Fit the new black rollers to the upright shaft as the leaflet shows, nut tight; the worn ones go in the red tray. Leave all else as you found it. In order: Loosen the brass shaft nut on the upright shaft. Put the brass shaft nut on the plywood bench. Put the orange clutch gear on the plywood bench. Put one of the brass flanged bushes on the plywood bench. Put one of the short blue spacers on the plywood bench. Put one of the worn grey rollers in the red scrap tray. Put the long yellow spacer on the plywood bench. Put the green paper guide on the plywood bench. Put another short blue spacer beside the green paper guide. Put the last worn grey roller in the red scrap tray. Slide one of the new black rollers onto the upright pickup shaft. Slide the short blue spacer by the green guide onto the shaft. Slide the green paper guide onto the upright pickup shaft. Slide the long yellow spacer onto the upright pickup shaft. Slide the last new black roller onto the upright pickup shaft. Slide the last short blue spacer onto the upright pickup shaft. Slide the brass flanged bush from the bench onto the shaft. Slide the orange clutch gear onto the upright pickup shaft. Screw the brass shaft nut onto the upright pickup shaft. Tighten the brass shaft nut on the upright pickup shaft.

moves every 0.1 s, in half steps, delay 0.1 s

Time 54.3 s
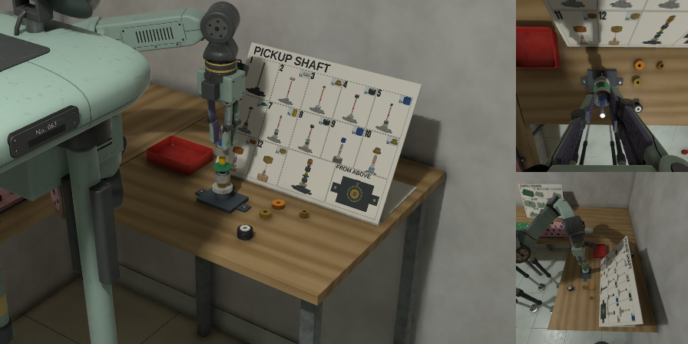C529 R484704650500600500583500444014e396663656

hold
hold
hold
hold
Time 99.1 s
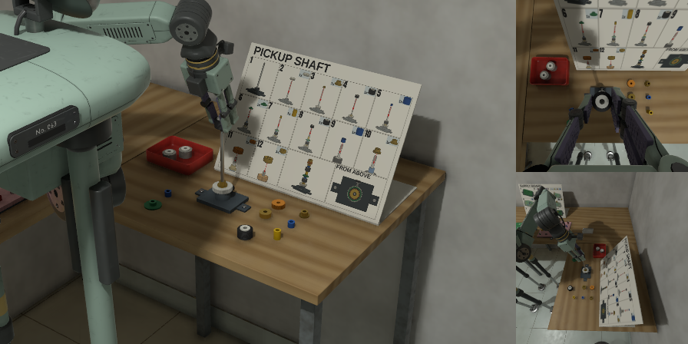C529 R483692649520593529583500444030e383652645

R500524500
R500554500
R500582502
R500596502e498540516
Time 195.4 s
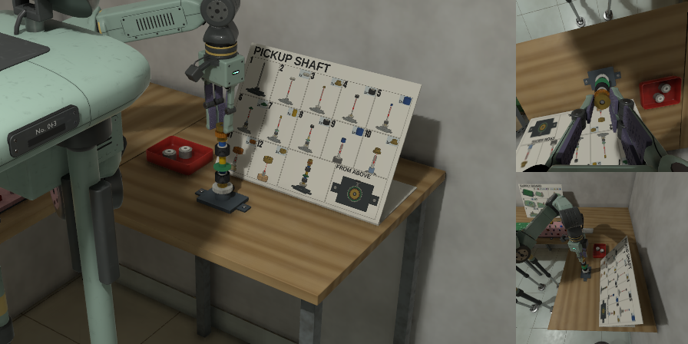C529 R484695650500600500454500589025e398660656

R500500500500526500500
hold
hold
R500500500500502500510
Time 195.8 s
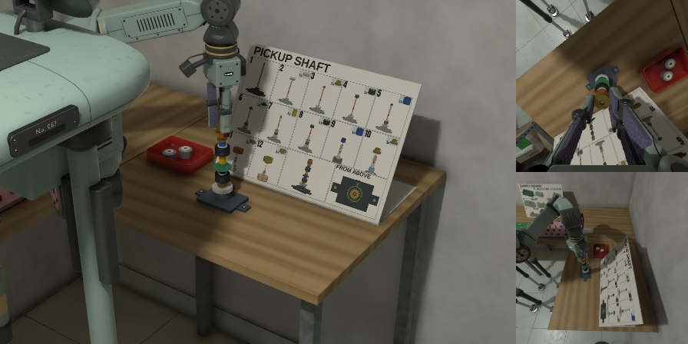C529 R484695650500600500464500593024e398661656

hold
hold
hold
R500496500500500500511
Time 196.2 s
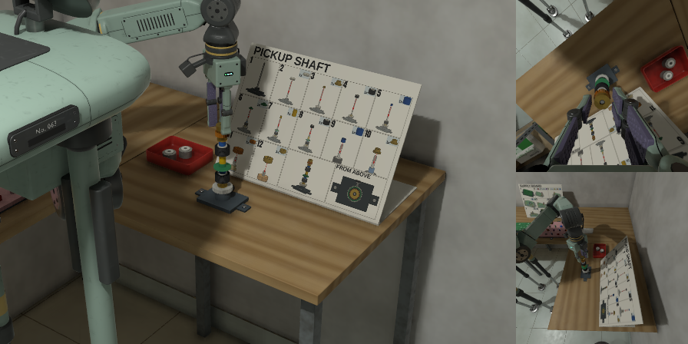C529 R484695650500600500464500593034e398661656

R500474500
R498448496
R484430475e494462482
R465428453e479458474
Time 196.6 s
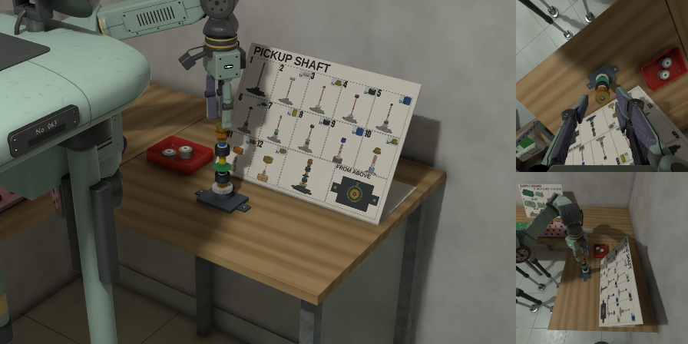C529 R483687649500600500464500593045e398656654

R450446434e465472473
R445468425e457484474
R452486434e464490477
R461492447
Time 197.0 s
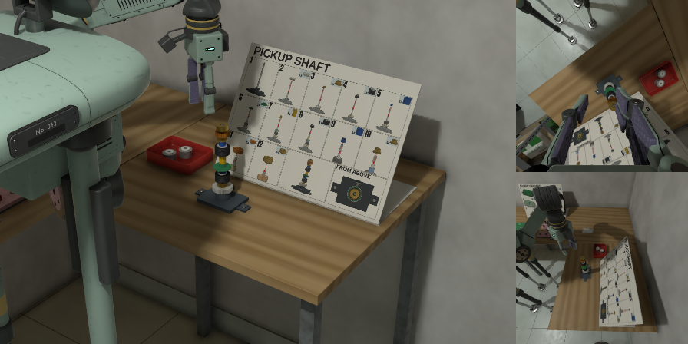C529 R472677633501600501464499593045e390652649

R479496472
R493500493
hold
hold
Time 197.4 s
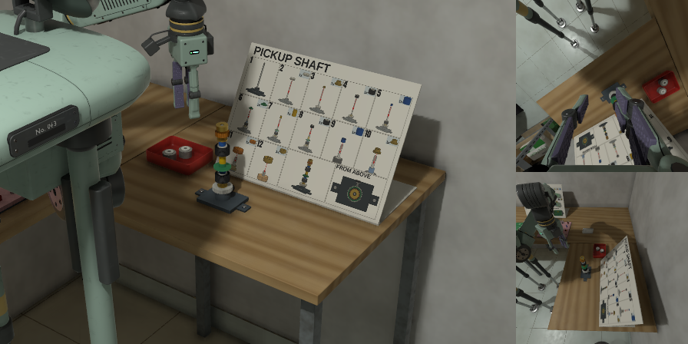C529 R469676630500600500464500593045e388651648

hold
hold
hold
hold
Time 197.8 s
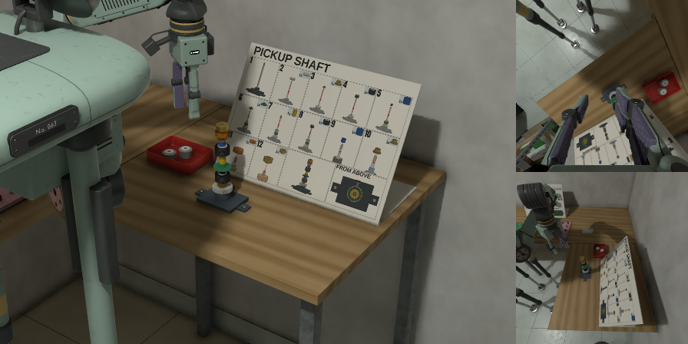C529 R469676630500600500464500593045e388652648

hold
hold
hold
hold
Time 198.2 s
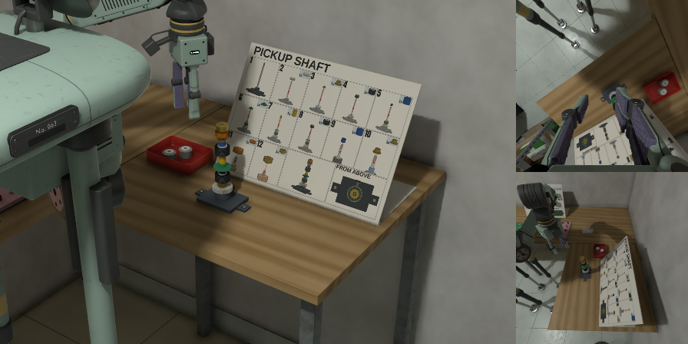C529 R469676630500600500464500593045e388652648

done
